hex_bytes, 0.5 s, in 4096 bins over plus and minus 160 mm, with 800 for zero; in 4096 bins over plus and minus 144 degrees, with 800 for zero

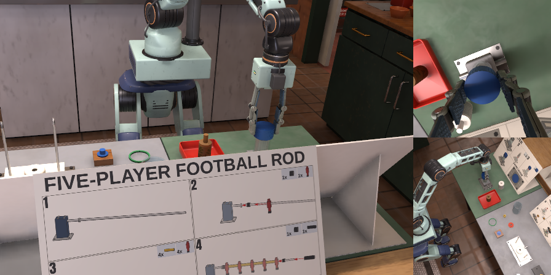R 197 561 1062, 0 100 0, 98 0 18, 53. Camera 686, 4 50 87, 100 -7 0

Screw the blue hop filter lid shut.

8057FF8047FD7FDB57AC6
